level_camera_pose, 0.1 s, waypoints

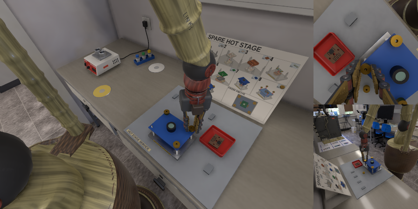R 83 505 343, 0 100 0, -100 0 -6, 23. Base. Camera 615, -8 73 68, 99 10 0
R521626336500600500400500494023 B500500500

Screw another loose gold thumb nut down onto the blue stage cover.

R521626335500600500408500540019
